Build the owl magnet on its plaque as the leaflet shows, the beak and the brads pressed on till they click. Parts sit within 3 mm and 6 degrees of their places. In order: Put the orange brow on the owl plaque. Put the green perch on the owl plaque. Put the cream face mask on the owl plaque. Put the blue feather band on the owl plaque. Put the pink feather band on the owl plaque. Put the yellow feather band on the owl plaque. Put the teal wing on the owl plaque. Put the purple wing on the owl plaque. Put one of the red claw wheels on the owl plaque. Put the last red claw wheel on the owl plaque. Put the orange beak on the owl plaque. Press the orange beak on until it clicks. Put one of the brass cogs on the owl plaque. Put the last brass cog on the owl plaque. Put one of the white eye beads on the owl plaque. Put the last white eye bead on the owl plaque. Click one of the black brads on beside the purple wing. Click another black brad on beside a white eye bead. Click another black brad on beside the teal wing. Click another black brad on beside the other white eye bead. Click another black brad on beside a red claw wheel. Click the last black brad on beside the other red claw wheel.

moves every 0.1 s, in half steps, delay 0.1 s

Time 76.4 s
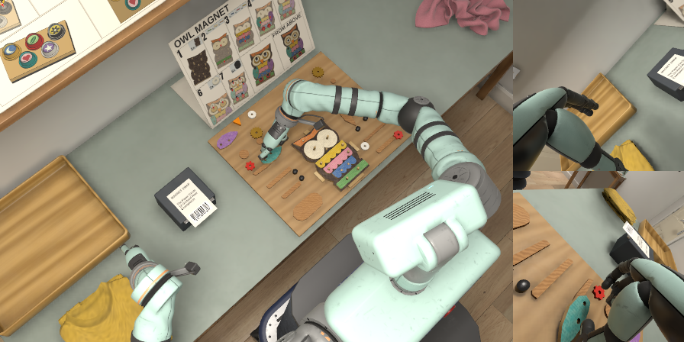C567 R518843406500600500426500433029t513510591i513568591m506536562e604796409 L447789313500600499568499426080t513510603i518411604m503410605e459778230

Re503520520 L503530500501500498500e504444471
Re501522518 L503530500e507450480
Re500520517 L503526500e509460487
R501498498e499516514 L504522498e509472492
R501498498e498512509 L502514497e508480496
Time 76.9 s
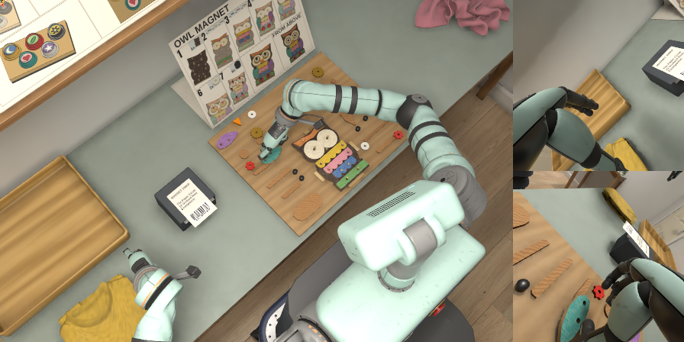C567 R518843406500600500426500432029t513510591i513568591m506536562e605803415 L447799314501600499567499426080t513510603i518411604m503410605e461762222

Re499508504 L502504497e507482498
Le504484498
hold
hold
hold
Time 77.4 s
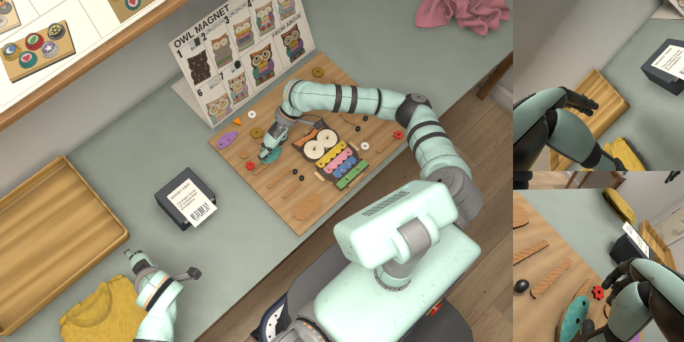C567 R518843406500600500426500432029t513510591i513568591m506536562e605803416 L447800313501600500567499426080t513510603i518411604m503410605e462759221

hold
R503498500499492502500
R503498500499482502500
R503498500496464502500
R502498501493446502500
R500498500492432501500
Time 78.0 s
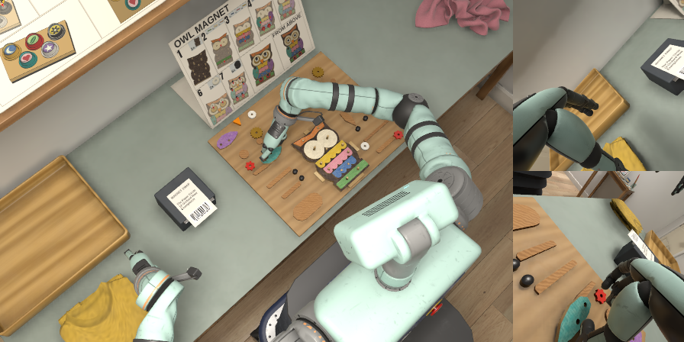C567 R518843406499600498438498422029t513510591i513568591m506536562e602803416 L447800313501600500567499426080t513510603i518411604m503410605e462759221

R500498500491424498500
R500498500491422498500
R500498500492422497500
R501500498494426495500
R501506498494432495500
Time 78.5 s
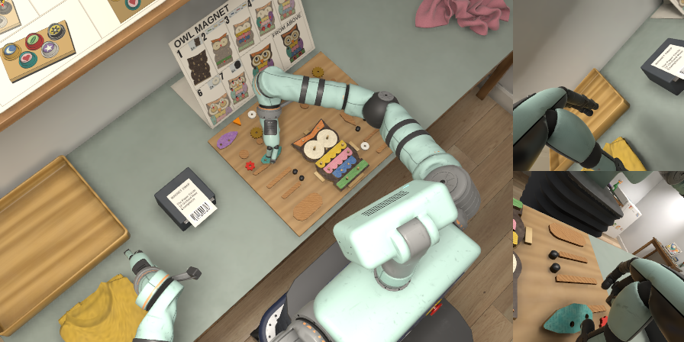C567 R518843406505599489511488401029t513510591i513568591m506536562e577796412 L447800313501600500567499426080t513510603i518411604m503410605e462759221

R502516501496446495500
R502520501501466496500e450510463
R503520500501484498500e471518472
R506518499501494498500
R504508501
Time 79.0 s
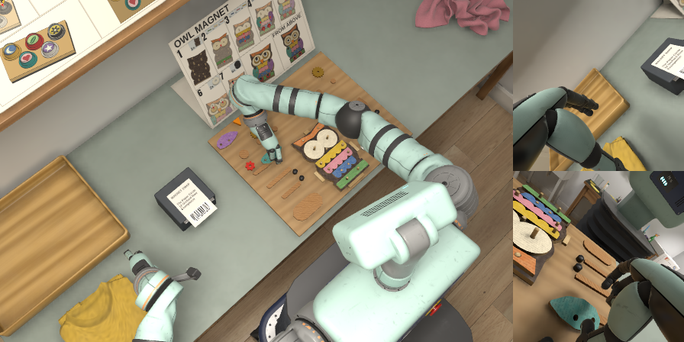C567 R517848406511599488544484412029t513510591i513568591m506536562e566796405 L447800313501600500567499426080t513510603i518411604m503410605e462759221

hold
hold
hold
R504500498502496501500
R505506496502492501500
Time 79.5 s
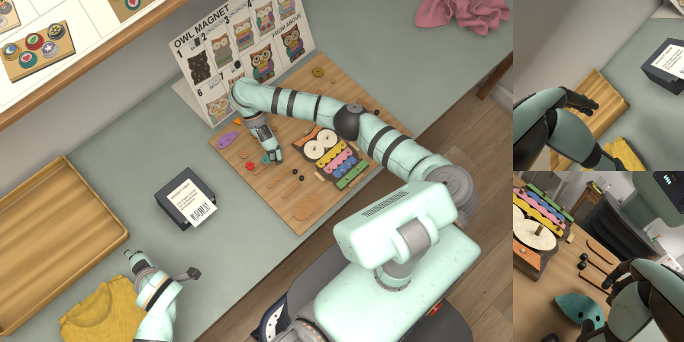C567 R518849406512599489546485412029t513510591i513568591m506536562e565796404 L447800313501600500567499426080t513510603i518411604m503410605e462759221

R505514496e487498491
R504520498e485500489
R503518500e486506485
R503514500500500500500t500502500i500497501e488508486
R504506498t501505500i501495501
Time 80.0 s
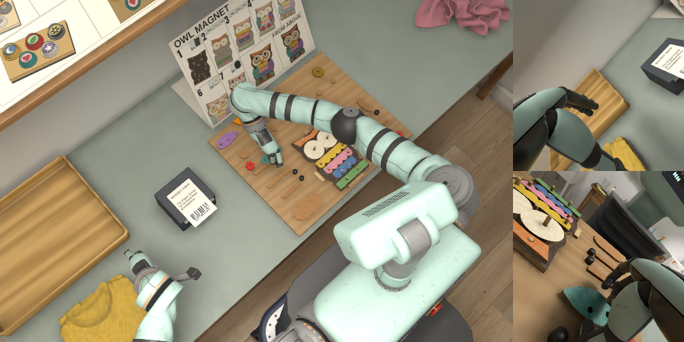C567 R518855406512599490548485414029t513511591i513568591m506536562e563797402 L447800313501600500567499426080t513510603i518411604m503410605e462759221

R504500498t501506500
Ri501495500
Ri500494500
Rt500502500
Rt500498500i500499499
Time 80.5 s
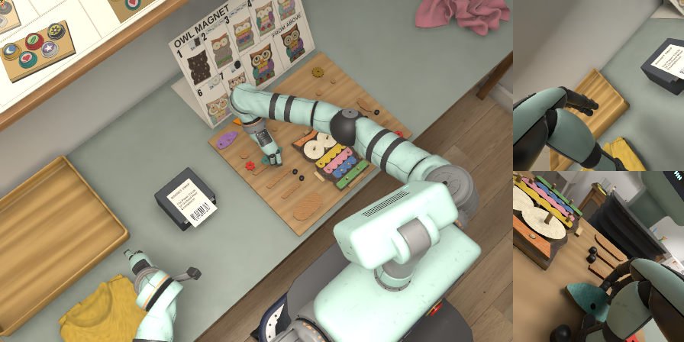C567 R518855406512599490548485414020t514516591i514561592m506536562e563798402 L447800313501600500567499426080t513510603i518411604m503410605e462759221

Rt500501499i501498498m500500499
Rm500500497
R503490500t500503499i500497499
R503484500i500496500m500500497
R504478498t500502500m500500497 L504496498
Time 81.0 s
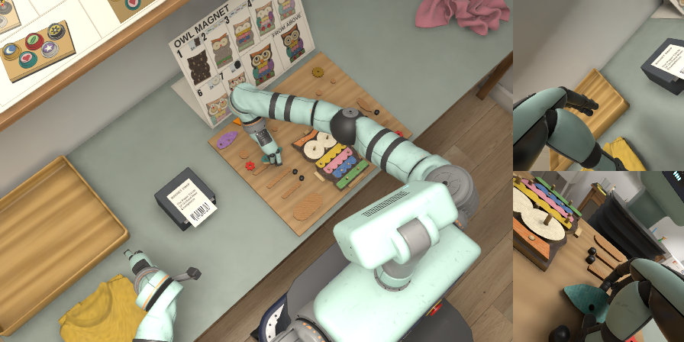C567 R518854406513599490548485413019t514516590i514560591m506536559e563797402 L447800313501600500567499426080t513510603i518411604m503410605e462759221

R506474499500502500500
R512464497502512501500t500502499
R522456494503522502500m500501499
R535462493505536504500
R544472490506548505500
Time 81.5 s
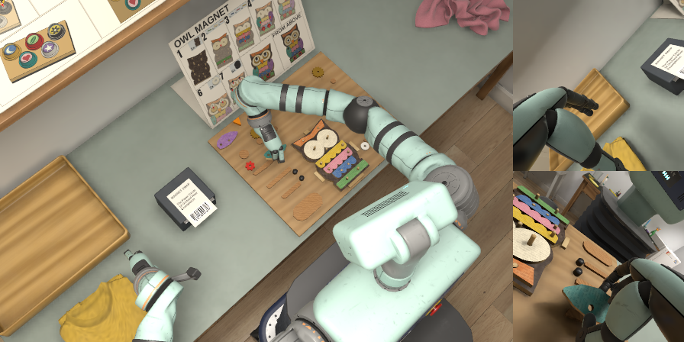C567 R520845405510599491537488408019t514516591i514560592m506537556e571795409 L447800313501600500567499426080t513510603i518411604m503410605e462759221

R547482487508552506500
R547492487509552504500
R545496489509554502500
R544498488509554502500
R544498488509552502500
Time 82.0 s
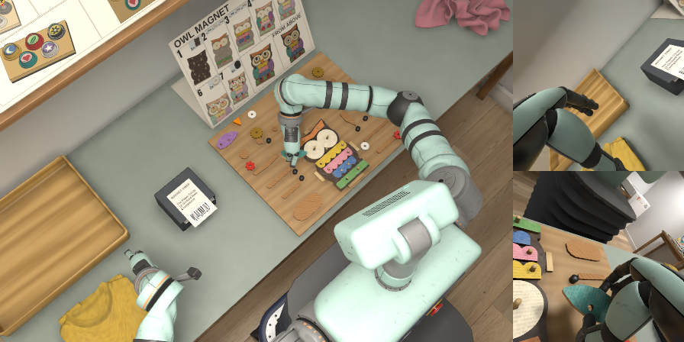C567 R532843402504600498488499401019t514516591i514560592m506537556e600801416 L447800313501600500567499426080t513510603i518411604m503410605e462759221

R544498488508552499500e583516491
R543498489508552499500
R543498489510552497500
R544498488508552496500
R542498486508552496500
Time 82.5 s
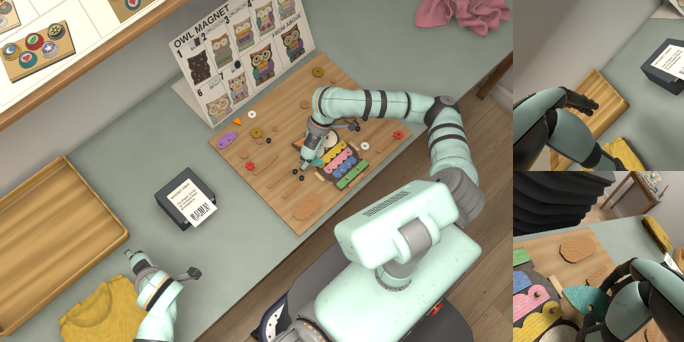C567 R544843399506600506441509420019t514516591i514560592m506537556e623803414 L447800313501600500567499426080t513510603i518411604m503410605e462759221

R541500488508552493500
R537502490506548492500
R530510492505538494500
R523518492504528495500
R515518496501516498500e515514486
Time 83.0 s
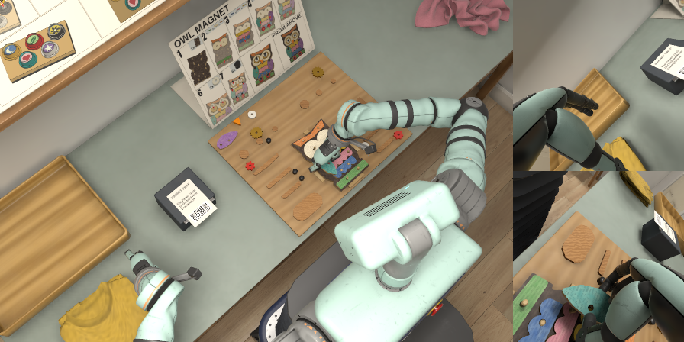C567 R554845396515598508414517453019t514516591i514560592m506537556e638799411 L447800313501600500567499426080t513510603i518411604m503410605e462759221

R507514498
R503508500
R501502498501500498500
R501498498
hold
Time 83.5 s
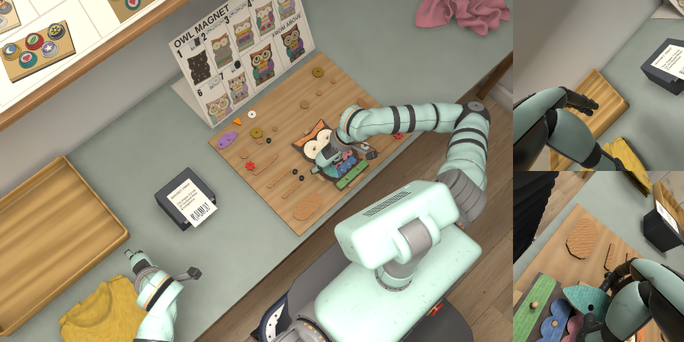C567 R555848396517598508411518457019t514516591i514560592m506537556e640802409 L447800313501600500567499426080t513510603i518411604m503410605e462759221

hold
R500496500497500498500
R500498500492500494500
R499500502487502491500
R497500500485502489500
R497502500489500492500
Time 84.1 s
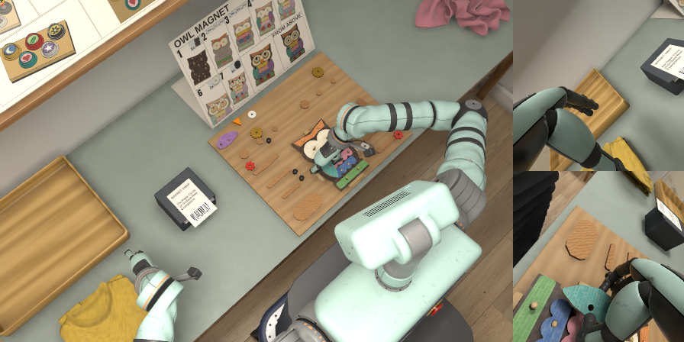C567 R555848396522598500412520457019t514516591i514560592m506537556e637801411 L447800313501600500567499426080t513510603i518411604m503410605e462759221

R500506500494500495500
R503506500
R503506500
R501506498
R501506498
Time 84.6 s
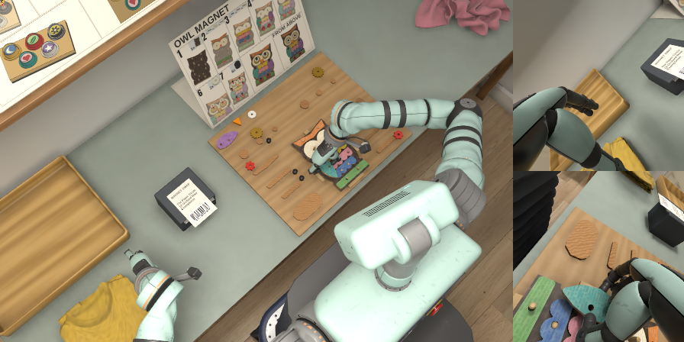C567 R555850396525597496413521456019t514516591i514560592m506537556e636802411 L447800313501600500567499426080t513510603i518411604m503410605e462759221

hold
hold
hold
hold
R501500498498500499500
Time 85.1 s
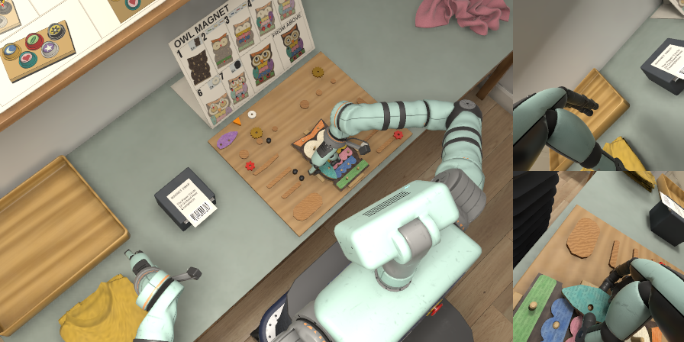C567 R555851396525597496413521456019t514516591i514560592m506537556e636802411 L447800313501600500567499426080t513510603i518411604m503410605e462759221

R500502500496500495500
R502502501496500492500
R503502500498500493500t499501499i501497499
R500500500498500496500t499500500i500499500
Rt500499500i500501500
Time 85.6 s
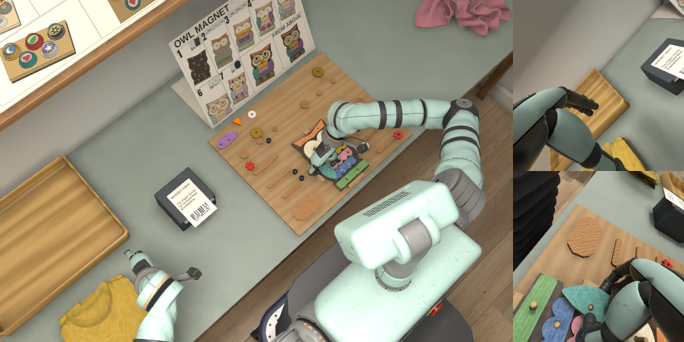C567 R555852396530595494414524455019t514516591i514560592m506537556e634802412 L447800313501600500567499426080t513510603i518411604m503410605e462759221

Rt500499500
Rt500498500i500502500
Rt500497500i500503500
Rt499496500i499506500m500500501
Rt499498500m500499503
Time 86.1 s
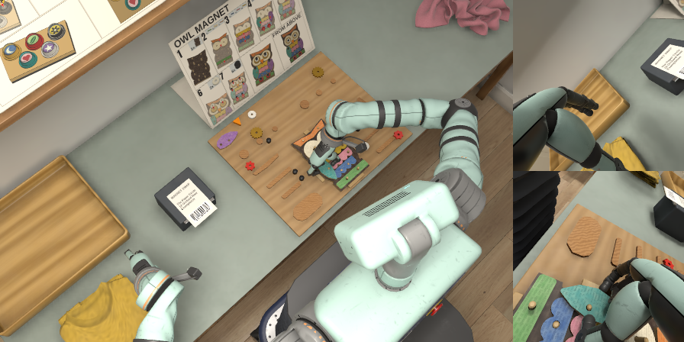C567 R555852396531595493414524455023t514514591i514562592m506537556e633802412 L447800313501600500567499426080t513510603i518411604m503410605e462759221

Rm500499504
Rm500500504
Rm500500503
hold
Ri500499500m500500501
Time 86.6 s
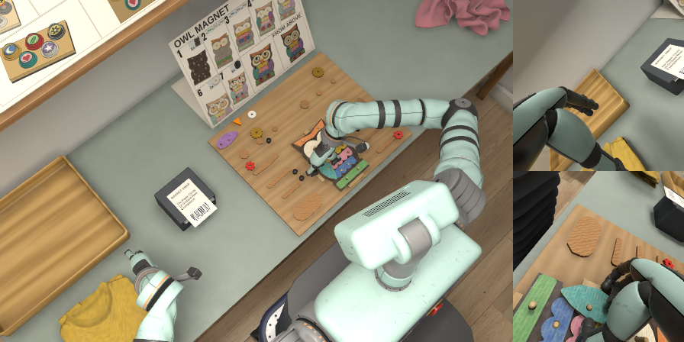C567 R555852396531595493414524455027t513512591i513567592m506537561e633802412 L447800313501600500567499426080t513510603i518411604m503410605e462759221

hold
R501494498
R501488498
R500478500t500498500i500502500
R489468505500506503500
R474462508502514504500t500499500
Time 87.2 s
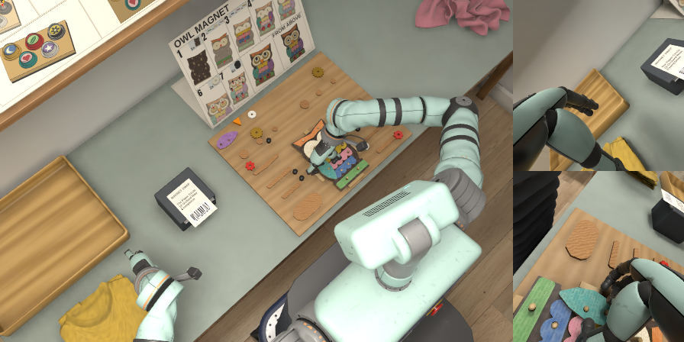C567 R554849397530595493414524456028t513511591i513567592m506537562e633801413 L447800313501600500567499426080t513510603i518411604m503410605e462759221

R450472518504526505500
R425484527505536506500
R410492531506544509500e440524503
R405496532507548510500e434528499
R405498532508548509500e428522500
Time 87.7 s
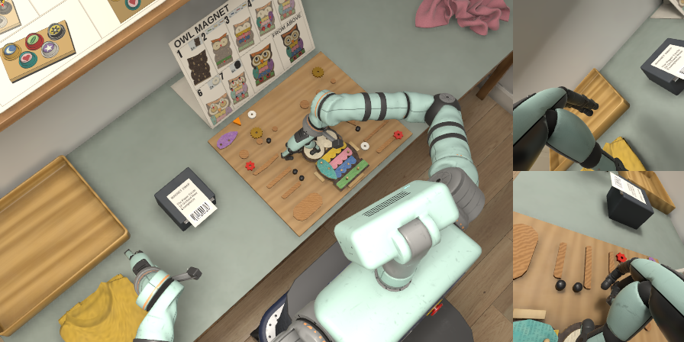C567 R535844403522597488403520486029t513510591i513568592m506537562e623802415 L447800313501600499567499426080t513510603i518411604m503410605e462759221

R405496532510548507500e424518496
R405496532512550507500
R403498531512550507500
R405498532512548507500
R408498531514546505500
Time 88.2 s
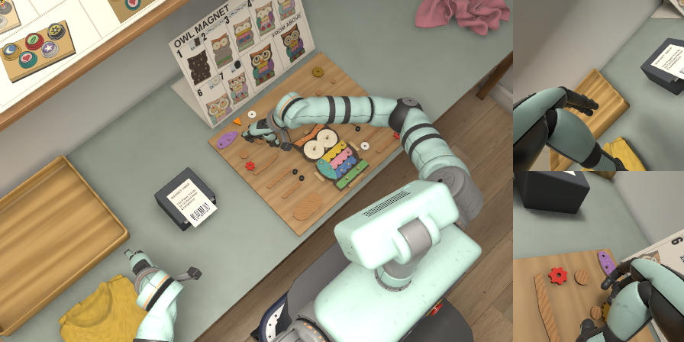C567 R508844412512599489407515533029t513510591i513568592m506537562e600806414 L447800313501600499567499426080t513510603i518411604m503410605e462759221

R415500527512544504500
R426504523510538503500
R445514517509528502500
R465524511508520503500
R481522506
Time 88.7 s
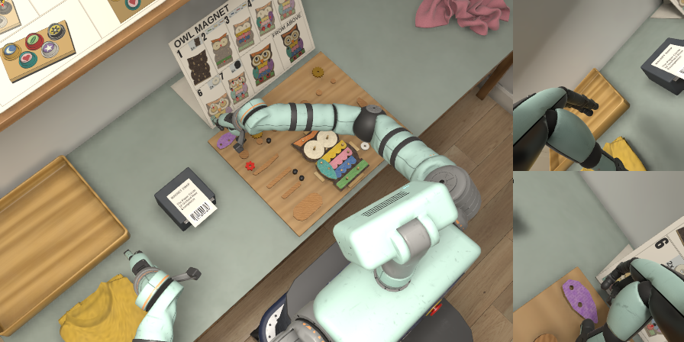C567 R487847419508599493423510563029t513510591i513568592m506537562e578805408 L447800313501600500567499426080t513510603i518411604m503410605e462759221

R496518502502504501500
R502510501
hold
R503498500502500501500
hold
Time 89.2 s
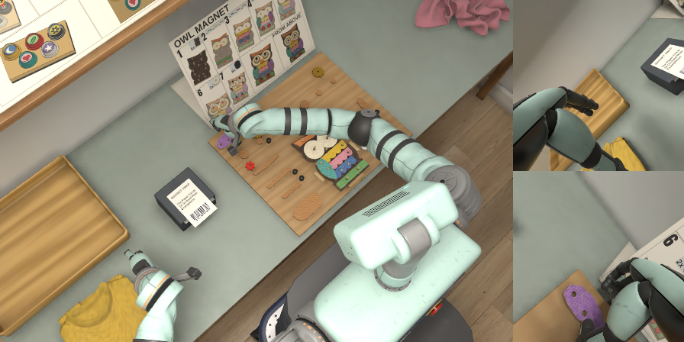C567 R485851420507600494425509566029t513510591i513568592m506537562e575806405 L447800313501600500567499426080t513510603i518411604m503410605e462759221

hold
R504502498
R504506498
R502512497
R501518498
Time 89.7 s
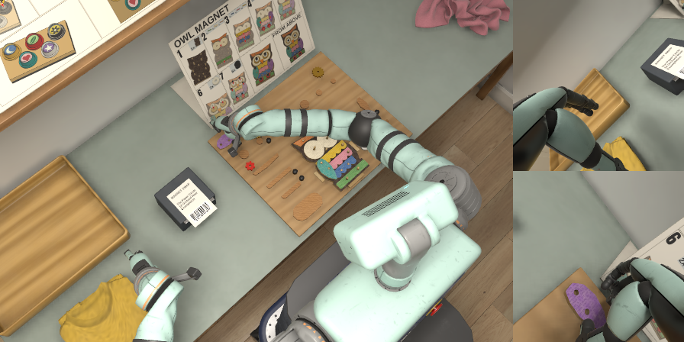C567 R485852420507600495425509566029t513510591i513568592m506537562e575806405 L447800313501600500567499426080t513510603i518411604m503410605e462759221

R503518500
R504512501t500503500i500497500
R504504501t501506500i501495500
hold
Ri501495500
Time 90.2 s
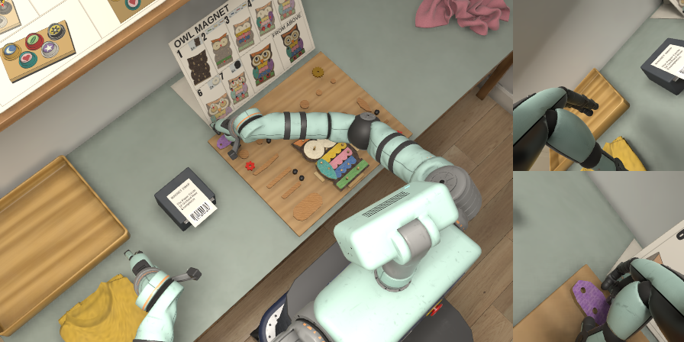C567 R485855420506600495425508566025t513514591i513567591m506537562e575808404 L447800313501600500567499426080t513510603i518411604m503410605e462759221

Ri500495500
Rt500499499i500495500
Rt499496500i500495501
hold
Ri501495500
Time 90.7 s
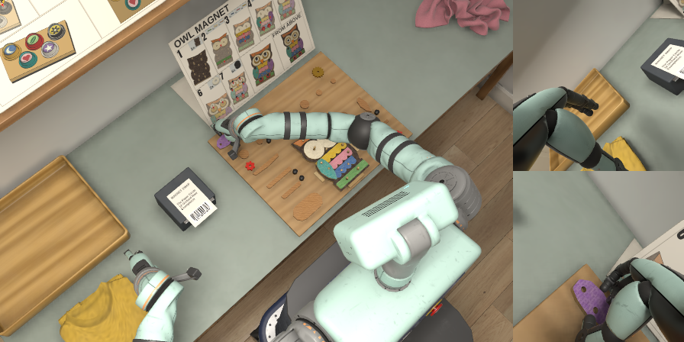C567 R485856420506600495425508566022t513514591i514562591m506537562e575808404 L447800313501600500567499426080t513510603i518411604m503410605e462759221

hold
Ri500495500
Ri500496501
Rt501502499i500500501
Rt501504499i500499499m500500499
Ri500498499m500500497
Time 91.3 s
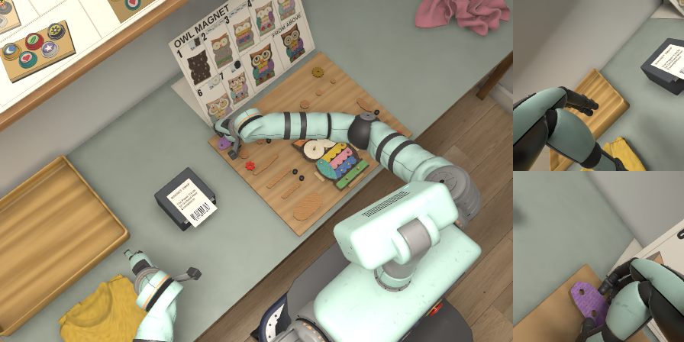C567 R485856420506600495425508566022t513512591i514557592m506537562e575808404 L447800313501600500567499426080t513510603i518411604m503410605e462759221

R503494500t500503500
R503486500m500500497
R503478500500498500500i501496499m500500497
R506470499500494500500
R513460499500484500500
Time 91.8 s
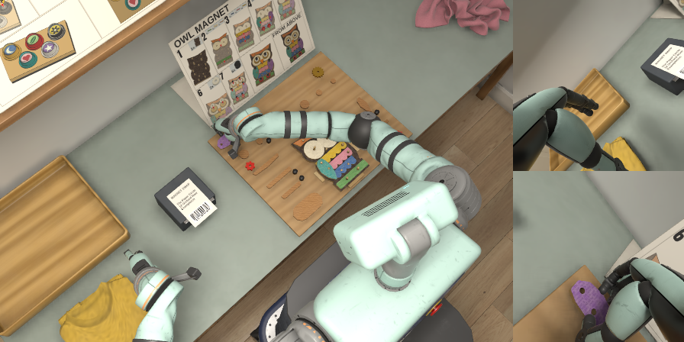C567 R485854420507600495425509566020t513515591i514558591m506537558e575807405 L447800313501600500567499426080t513510603i518411604m503410605e462759221

R522454497500470500500
R532464496498456499500
R537476497498446499500
R537488497498442499500
R538496496498442499500
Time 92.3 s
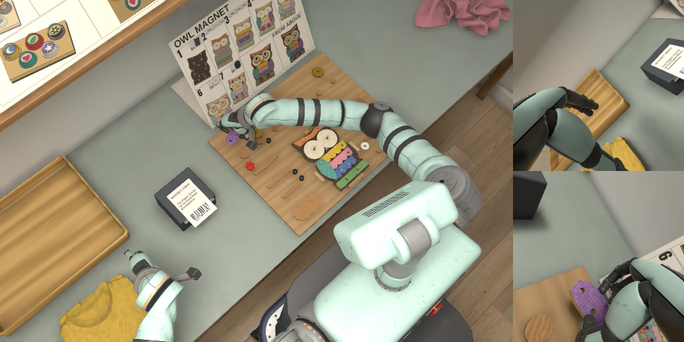C567 R492845419508600498408509538019t513515591i515558591m506537556e584804411 L447800313501600500567499426080t513510603i518411604m503410605e462759221

R538496496497442500500
R540498497498442499500
R540498497498442499500
R538498496498442499500
R540498497498442499500
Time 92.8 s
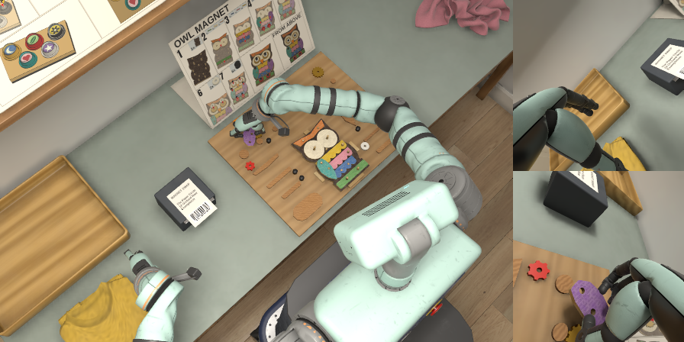C567 R502844418509600502402510483019t513515591i515558591m506537556e592803414 L447800313501600500567499426080t513510603i518411604m503410605e462759221

R539498494498444499500
R539498494498444499500
R540498497500442500500
R540498497500442500500
R538500496500442497500
